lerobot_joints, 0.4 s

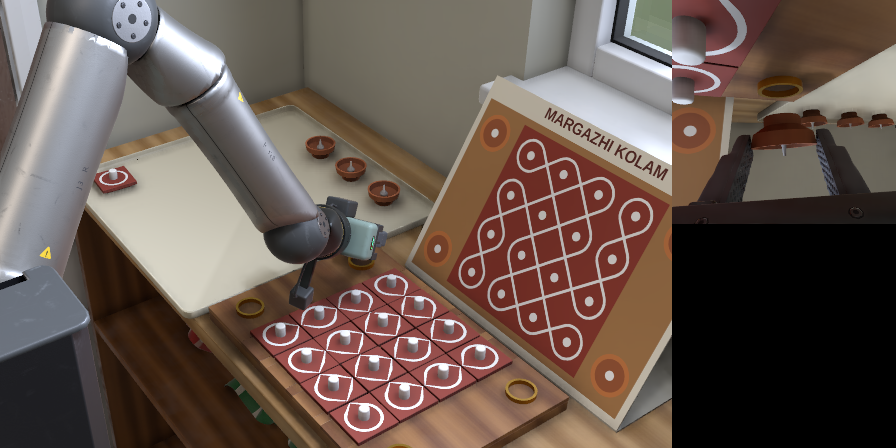R joints 60 34 -20 123 -33 -40 -153, 220 -571 77, 42 -73 -54, 87 49 0, 50. Torso joints 459. Camera -678 102 851, 68 -48 -56, -58 -82 0
{"j1.pos": 60.4, "j2.pos": 34.0, "j3.pos": -20.4, "j4.pos": 123.5, "j5.pos": -33.0, "j6.pos": -39.7, "j7.pos": -153.0, "grip.pos": 46, "t1.pos": 459.0}

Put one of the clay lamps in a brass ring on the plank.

{"j1.pos": 60.0, "j2.pos": 37.9, "j3.pos": -20.8, "j4.pos": 123.2, "j5.pos": -30.7, "j6.pos": -43.0, "j7.pos": -154.4, "grip.pos": 38, "t1.pos": 459.0}
